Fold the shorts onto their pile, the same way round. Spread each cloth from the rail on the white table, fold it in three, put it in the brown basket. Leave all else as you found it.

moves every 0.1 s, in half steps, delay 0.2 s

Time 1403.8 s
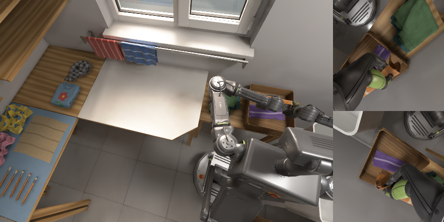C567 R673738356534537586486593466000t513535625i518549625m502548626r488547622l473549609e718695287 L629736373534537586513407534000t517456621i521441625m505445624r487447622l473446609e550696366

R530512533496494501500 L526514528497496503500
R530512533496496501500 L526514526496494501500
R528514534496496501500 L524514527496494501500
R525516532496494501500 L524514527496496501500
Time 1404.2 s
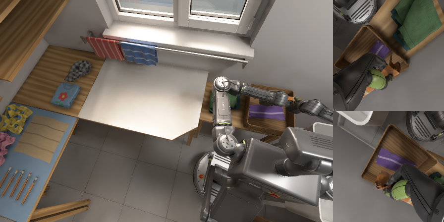C567 R680741365530541586487591461000t513535625i518549625m502548626r488547622l473549609e719697285 L636740381529541587513409538000t517456621i521441625m505445624r487447622l473446609e558698366

R526516534496494501500 L524516527496496501500
R527518536496496501500 L524518527494496500500
R526520534496496501500 L524522529494496502500
R528524534494496502500 L524524529496496501500
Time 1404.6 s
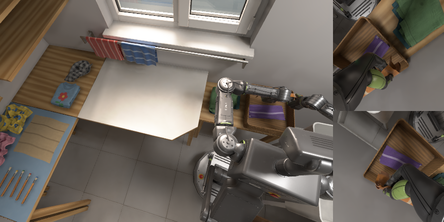C567 R686746373526544586487590458000t513535625i518549625m502548626r488547622l473549609e718699286 L642744387526544586513410542000t517456621i521441625m505445624r487447622l473446609e563700365

R526526534494496502500 L523526525496496501500
R521528532496496501500 L519528524496496501500
R518528528496496501500 L515530523496496499500
R513532525496496501500 L512532522494498500500
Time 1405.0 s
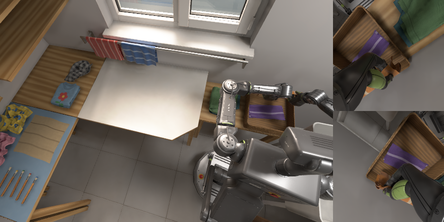C567 R692752380523548585488588454000t513535625i518549625m502548626r488547622l473549609e717701288 L647750393522547585513412546000t517456621i521441625m505445624r487447622l473446609e568702364

R508534521494496502500 L507534519494498502500
R505536517494498502500 L504538515494500502500
R502536514496500501500 L502538514496500501500
R501536510496500499500 L499536511496500501500
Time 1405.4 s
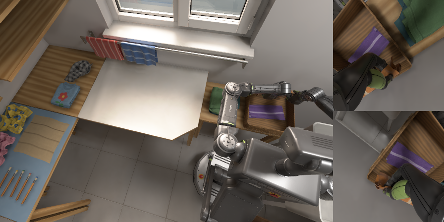C567 R695761386520552583488586450000t513535625i518549625m502548626r488547622l473549609e713705293 L649759398520552583512415550000t517456621i521441625m505445624r487447622l473446609e573707362

R500528506496500499500e487510512 L500526506
R499520504498500501500e491502511 L499520504498500501500
R500508500e495502505 L499510502498500501500
hold
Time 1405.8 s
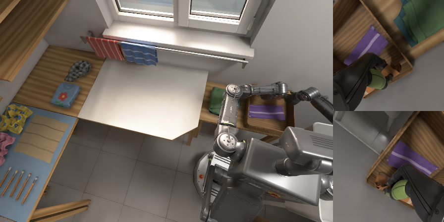C567 R695768388520554582487584447000t513535625i518549625m502548626r488547622l473549609e711708295 L650766400519554582513416552000t517456621i521441625m505445624r487447622l473446609e575711361

hold
R498498499
hold
hold
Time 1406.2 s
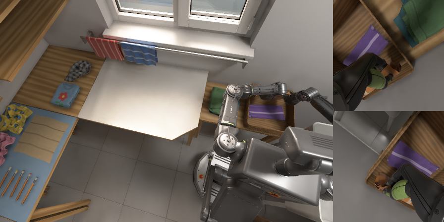C567 R695768388520554582487584447000t513535625i518549625m502548626r488547622l473549609e711708295 L650767400519554582513416553000t517456621i521441625m505445624r487447622l473446609e575711361

hold
R498496499 L498496499
hold
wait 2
R500500506498500501500 L500500506
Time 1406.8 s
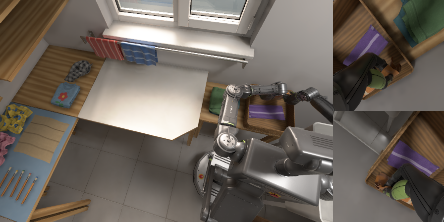C567 R695768388520554582487584447000t513535625i518549625m502548626r488547622l473549609e710708295 L650767400519554582513416553000t517456621i521441625m505445624r487447622l473446609e575711361

R502504514 L502504514498500499500
R503508520498500501500 L503508518
R504512522498500501500 L503512520498500501500
R502516516496500501500 L505516517496500501500
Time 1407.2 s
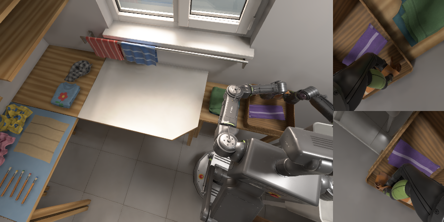C567 R696770391520555581487583446000t513535625i518549625m502548626r488547622l473549609e708709298 L650768403520555581513417554000t517456621i521441625m505445624r487447622l473446609e576711361

R501518510496500501500 L501518510
R498522501496500501500 L498522501496502499500
R497524490496500499500 L497524490496502499500
R496522485494500500500 L496522485496500501500
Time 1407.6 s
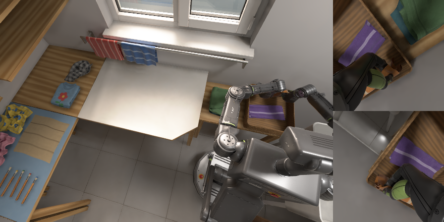C567 R696774394519558579486582444000t513535625i518549625m502548626r488547622l473549609e704711300 L651773406520558579513418556000t517456621i521441625m505445624r487447622l473446609e578714360

R492520479494500502500 L494520479494500502500
R491514475494500502500 L493514475494500502500
R493508473494500502500 L491508474494500502500
R494504471494500502500 L490506472494500502500
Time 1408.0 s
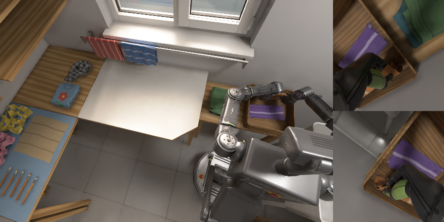C567 R695779389519562577486579440000t513535625i518549625m502548626r488547622l473549609e705713299 L650777401519561577514421559000t517456621i521441625m505445624r487447622l473446609e577716359

R493506469494500502500 L489506468494500502500
R491506467494500502500 L491504467494500502500e492502502
R491504467494500502500 L492504469494500502500e497496503
R490504470494500502500 L492504469494500502500e494500502
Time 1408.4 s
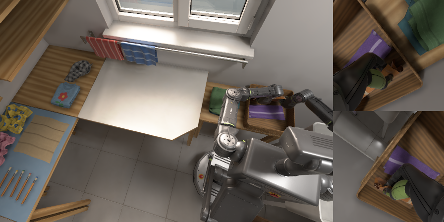C567 R694781383518565574485576437000t513535625i518549625m502548626r488547622l473549609e708713296 L648779395519565574515424563000t517456621i521441625m505445624r487447622l473446609e575717360

R492506471494500502500 L492504469494500500500
R492506469492500502500 L490506470492498502500
R492504469492500502500e507496494 L490506472492498502500
R493504473494500502500e507494494 L493504473494500502500
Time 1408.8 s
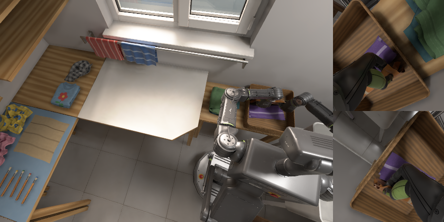C567 R692783377517568571484573434000t513535625i518549625m502548626r488547622l473549609e710714294 L647781389518568571516426566000t517456621i521441625m505445624r487447622l473446609e574717360

R492504477494500502500 L493504475494500502500
R493502481 L494502479
R496500485496500501500 L494500487498500501500
R498500492 L496500493498500501500
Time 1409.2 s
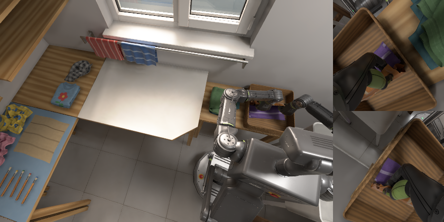C567 R690784371516572568483570430000t513535625i518549625m502548626r488547622l473549609e712713292 L646782383517571568517430569000t517456621i521441625m505445624r487447622l473446609e573719360

hold
hold
hold
hold
R498500494 L498500494
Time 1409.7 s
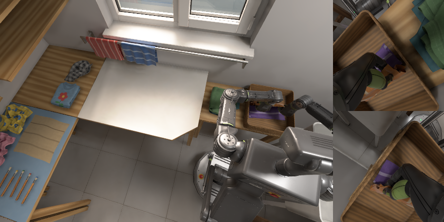C567 R690785370516572567483569430000t513535625i518549625m502548626r488547622l473549609e712713292 L645783382516572567517431570000t517456621i521441625m505445624r487447622l473446609e572719360

R497502490 L497502490498500499500
R496506486498500499500 L494506487
R495508483496500499500 L493508483496500501500
R494510479496500501500 L492510479
R494510477496502501500 L494510477496500501500
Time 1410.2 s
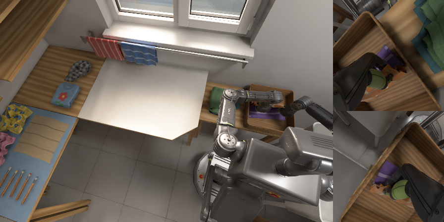C567 R690786368516573566483568429000t513535625i518549625m502548626r488547622l473549609e713714291 L645784380517573566517432571000t517456621i521441625m505445624r487447622l473446609e572720360

R494510477494502502500 L494510477494500502500
R494510479494500502500 L492510479492500502500
R494510479494500502500 L492510479492500502500
R495508481494500502500 L495508481494500502500
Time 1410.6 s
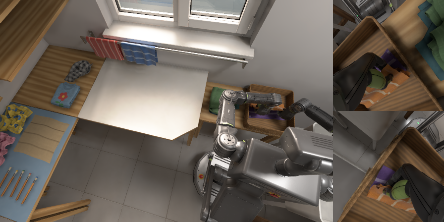C567 R689789363516576563482565426000t513535625i518549625m502548626r488547622l473549609e714715289 L644787375516576563518435574000t517456621i521441625m505445624r487447622l473446609e571722359

R494506485494500502500 L496506485496500501500
R495502489 L495504489
R496500495 L496500495498500501500
hold
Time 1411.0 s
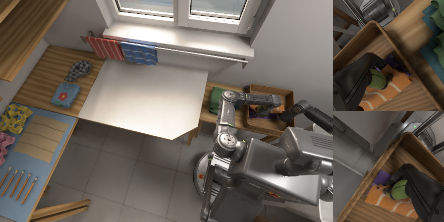C567 R688791359515578561481562424000t513535625i518549625m502548626r488547622l473549609e714716288 L643789372515578561518438576000t517456621i521441625m505445624r487447622l473446609e571723359

hold
hold
R498496501 Lm500505498
R498494501498498501500t504521492i502492497m502498497r499505500l498505500 L498496499t500493497i500508497m500501499r500497500l499496500
Rt502504497i502509501m501510499r499513501l498515501 Lt498508501i500498499m499493500r500491500l498490500
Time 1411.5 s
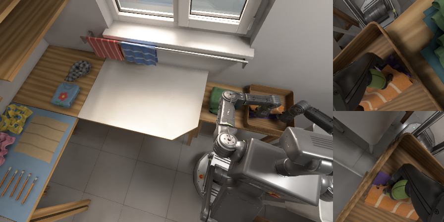C567 R688791359515578560481562424000t513535625i518549625m502548626r488547622l473549609e714716288 L643789371514579560519438577000t517456621i521441625m505445624r487447622l473446609e571723359

R498494499t501491499i502516501m500517500r499519500l499522501 L498496499t498518503i500492500m499488501r501490499l500487500
R498494499498500501500t501489499i501520499m501519500r500516500l501516500 L498494499498500499500t498519503i500490501m500488501r501491500l500489500
Ri501516499r501509499l501507499 L498494499496500499500r500491500l501492500
R498496499496500499500i501507499m501506500r501505500l501502499 L498496499496500501500t500505501m500497500
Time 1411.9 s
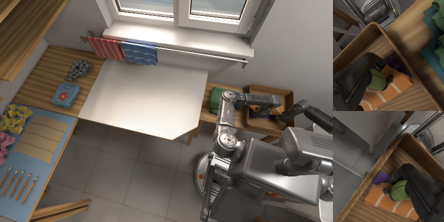C567 R688790359514579559482561423011t515533624i520558627m503560625r487562622l471566611e714715289 L643789371515579560519439577015t516466623i521437625m504436625r488438621l472435609e571723359

R497496497496500499500t500499500m500501500 L497496497496500501500
R498496492496500501500 L498496492496500501500r500499500
R497496488494500502500i500499500 L497496488496500501500
R496496485494500502500 L496498485494500502500
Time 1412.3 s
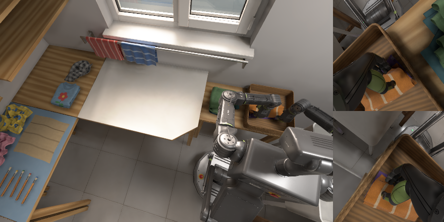C567 R688790359514581557482559421029t515525624i521569625m504569625r488569622l472570609e714715289 L642788370514581557519441579029t515475624i521431626m504431625r487431621l472429609e571723359

R493498483492500502500 L494498485492500502500
R495498481490502503500 L493498483490500503500
R493498481490500503500 L493498481490500503500
R495498481492500500500 L494500479492500502500
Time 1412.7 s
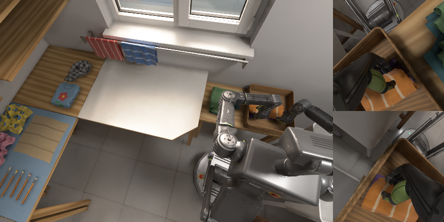C567 R687790356513584553481555419028t515525624i521568625m504569625r488569622l472570609e714715289 L642788368513583554520445581029t515475625i521431626m504431625r488431621l472429609e571724359

R493498481492500500500 L495498481492500502500
R495498483492500502500 L493498483492500502500
R496498485494500502500 L494498485494500502500
R494498487496500501500 L494496487496500499500
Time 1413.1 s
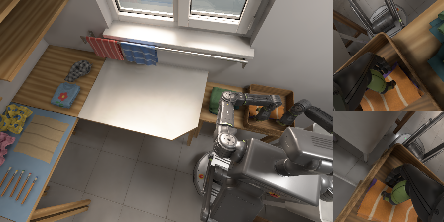C567 R686790351512588547480548415028t515525624i521568625m504569625r488569622l472570609e714715289 L641788363512587547521451585029t515475625i521431626m504431625r488431621l472429609e571725359

R495496489496500501500 L497496488496500499500
R498496492 L498496492
hold
hold
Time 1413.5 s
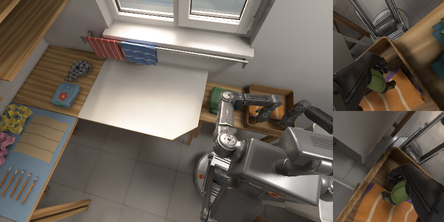C567 R685790349511589544479546413028t515525624i521568625m504569625r488569622l472570609e715715288 L640788360511589544521454586029t515475625i521431626m504431625r488431621l472429609e570725359

hold
R498484501502500499500t500487500i500513500m500512500r500512500l500513500 L498486501502500499500t500512500i500489500m500489500r500489500l500488500
R499468502504500499500t500484500i500516500m500516500r500513500l501514500 L498472501504500499500t500516500i500484500m500484500r500486500l501487500
R499452504506500498500r500513500e508474498 L499456502506500500500r500486500
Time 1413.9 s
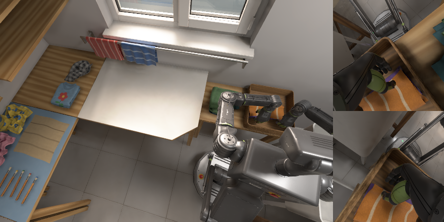C567 R685789348511589544479546413033t515523624i521571626m504571625r488571622l472573610e715715288 L640787360512589544521454586033t515477625i521429626m504429625r488429622l472426610e570725359

R500442506508502498500t500493500l500506499e510466497 L499446504508500500500r500493500l500495500
R498440509512502497500 L499442504512500497500l499496500
R498442509515500496500 L498444507515500496500e497464511
R499444511519502495500 L499448511521500494500
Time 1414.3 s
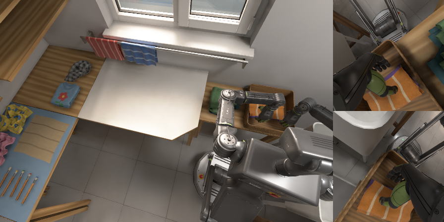C567 R686778350513586550479551417060t515509624i521584625m504585625r488584622l473586609e717708287 L640776361512586550521449583060t515491625i521416626m504415625r488415622l473414610e569719361

R497450513523502494500 L497452513523502494500
R495456512525502493500 L496456516525502493500
R493458512527502493500 L497458518525502493500
R493460512525502493500 L495460518525502493500
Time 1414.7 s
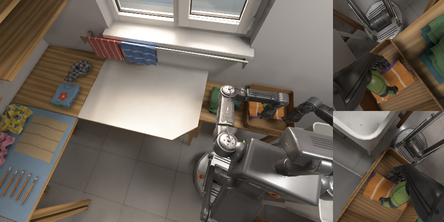C567 R686766353517575563481566427060t515509624i521584625m504585625r488584622l472587609e720704283 L640766365517575564519434573061t515491625i521416626m504415625r488415622l472413609e568712363

R493462512525502493500 L495462518525504493500
R491462511525504493500 L493464519525504493500
R489462511525504493500 L490464517525504493500
R486464510525504491500 L488464518525504491500
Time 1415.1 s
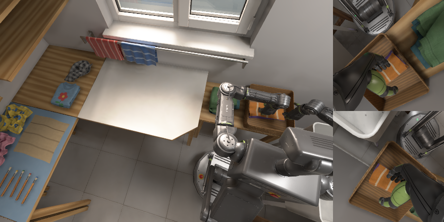C567 R684758357522561576483580442060t515509624i521584625m504585625r488584622l472587609e721702281 L640757370522561576516420558061t515491625i521416626m504415625r488415622l472413609e565707364

R486464510525504491500 L488464518525504491500
R482464511525504491500 L484464519525504491500
R480466512525506491500 L480466518525506491500
R478466512525506491500 L479466520525506491500
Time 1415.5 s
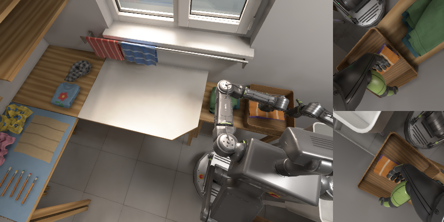C567 R682750360528544585487590458060t515509624i521584625m504585625r488584622l472587609e721701281 L637749374528544586513410542061t515491625i521416626m504415625r488415622l472413609e561703365

R477466513525504491500 L479466520525506491500
R472468512525504491500 L477468521525504491500
R472470512524506489500 L475470521525504491500
R472472512524506489500 L472472520525506491500
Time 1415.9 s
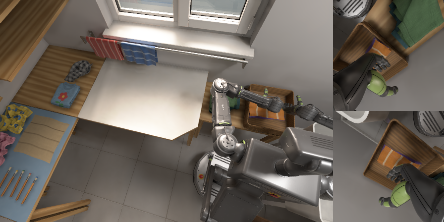C567 R677742363534525591492597477060t515509624i521584625m504585625r488584622l472587609e719700285 L633741379534525591508403523061t515491625i521416626m504415625r488415622l472413609e553701366

R470472512525504491500 L471472522525506491500
R472474510523504492500 L472474520523504492500
R474478509519504493500 L474476518519504493500
R479484508515502494500 L481482514515504494500
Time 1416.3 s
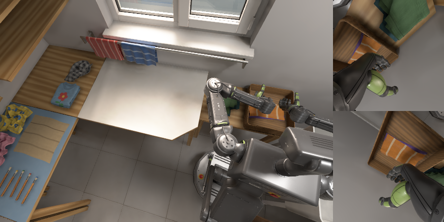C567 R672735366539506592499600495060t515509624i521584625m504585625r488584622l472587609e714701291 L627734385538505592502400505061t515491625i521416626m504415625r488415622l472413609e544699365

R485488504512502497500 L486488510512502497500
R492492500506502498500 L493494504506500498500
R498496499
hold
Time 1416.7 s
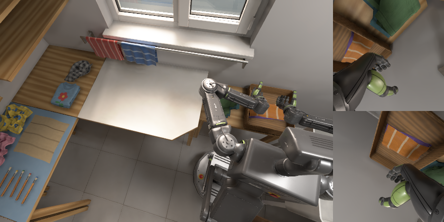C567 R668733368540497591501600503060t515509624i521584625m504585625r488584622l472587609e711702295 L624732387540497592499400497061t515491625i521416626m504415625r488415622l472413609e539699365

hold
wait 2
R501498498
hold
L501498498
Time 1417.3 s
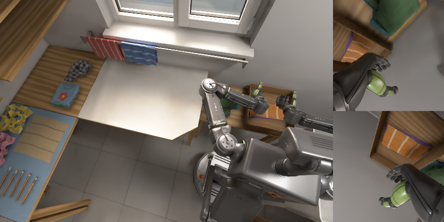C567 R668733368540497591501600503060t515509624i521584625m504585625r488584622l472587609e711702295 L624732387540497592499400497061t515491625i521416626m504415625r488415622l472413609e539699365

hold
hold
hold
B500501500
B498505501
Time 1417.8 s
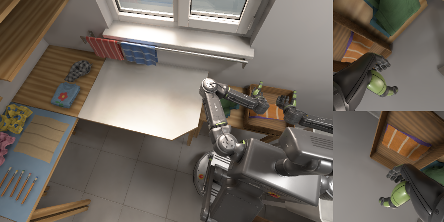C567 R669733368540497591501600503060t515509624i521584625m504585625r488584622l472587609e712702295 L624732387540497592499400497061t515491625i521416626m504415625r488415622l472413609e539699365

R499498498 B497510501
B495516502
B493521502
B492526503
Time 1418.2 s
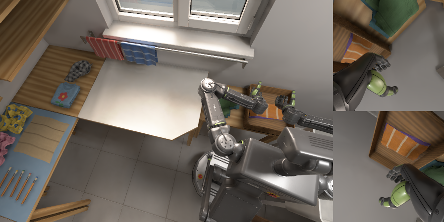C567 R665733368540497592501600503060t515509624i521584625m504585625r488584622l472587609e707702296 L620732387540497592499400497061t515491625i521416626m504415625r488415622l472413609e535699365

B490531504
B489535505
B487540505
B486543505
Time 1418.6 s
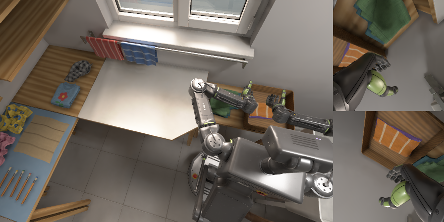C567 R649733371539497592501600503060t515509624i521584625m504585625r488584622l472587609e693702298 L604732389538497592499400497061t515491625i521416626m504415625r488415622l472413609e519699366

B485547505
B484551506
B482555507
B481558507
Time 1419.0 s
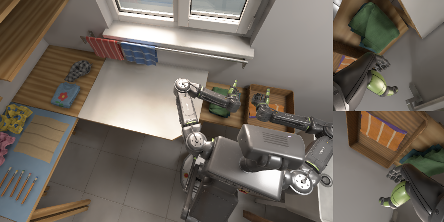C567 R626733374537497593501600503060t515509624i521584625m504585625r488584622l472587609e670702302 L581732391537497593499400497061t515491625i521416626m504415625r488415622l472413609e496699367

B480561507
B480563508
B479565508
B478567508
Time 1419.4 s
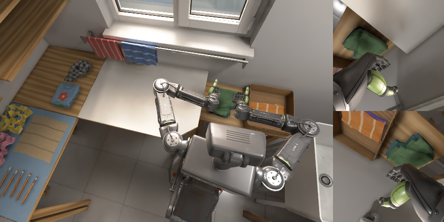C567 R595733377535497594501600503060t515509624i521584625m504585625r488584622l472587609e641702306 L549732394535497594499400497061t515491625i521416626m504415625r488415622l472413609e465699367

B478568508
B478569509
B477570509
B477570508
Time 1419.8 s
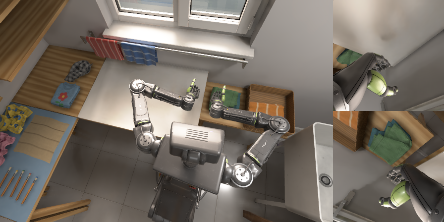C567 R560733380533497594501600503060t515509624i521584625m504585625r488584622l472587609e609702311 L514732395532497595499400497061t515491625i521416626m504415625r488415622l472413609e431699366

B478568508
B479567508
B479567508
B479564508
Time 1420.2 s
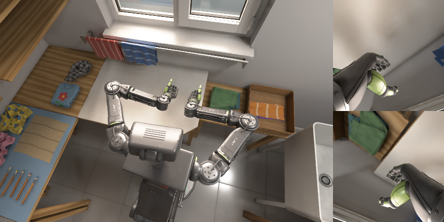C567 R525733382530497595501600503060t515509624i521584625m504585625r488584622l472587609e575702314 L479732396530497595499400497061t515491625i521416626m504415625r488415622l472413609e396699365

B479562508
B480560507
B482558507
B483554507
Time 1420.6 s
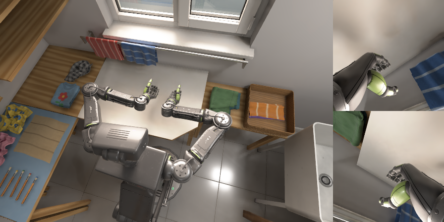C567 R493733383528497596501600503060t515509624i521584625m504585625r488584622l472587609e545702316 L446732396528497596499400497061t515491625i521416626m504415625r488415622l472413609e365699363

B483551506
B485547505
B486543505
B488538505
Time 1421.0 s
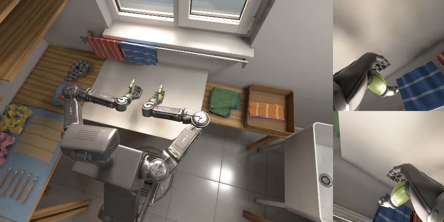C567 R466733383526497596501600503060t515509624i521584625m504585625r488584622l472587609e520702317 L420732396526497597499400497061t515491625i521416626m504415625r488415622l472413609e339699361

L504498498 B489534504
B491529504
B492525503
B494520502
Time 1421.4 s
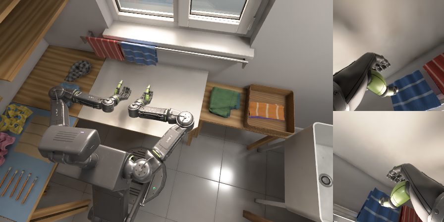C567 R449733383525497597501600503060t515509624i521584625m504585625r488584622l472587609e503702318 L402732395525497597499400497061t515491625i521416626m504415625r488415622l472413609e322699359

B495514502
B497509501
hold
hold
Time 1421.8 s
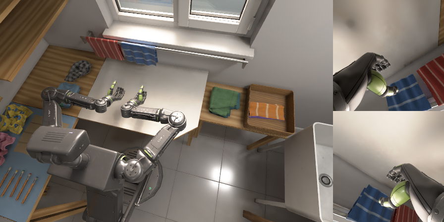C567 R441733383525497597501600503060t515509624i521584625m504585625r488584622l472587609e496702318 L394732394524497597499400497061t515491625i521416626m504415625r488415622l472413609e314699358

hold
hold
hold
R501500508504500500500 L501500508504500500500
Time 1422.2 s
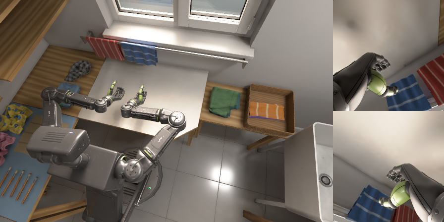C567 R441733383525497597501600503060t515509624i521584625m504585625r488584622l472587609e496702318 L394732395524497597499400497061t515491625i521416626m504415625r488415622l472413609e314699358

R504504520508500497500 L504504522508500497500
R507508533514500497500 L510508535514500497500
R510510543518500496500 L511510545518500496500
R511514553519498494500 L513512553520500496500
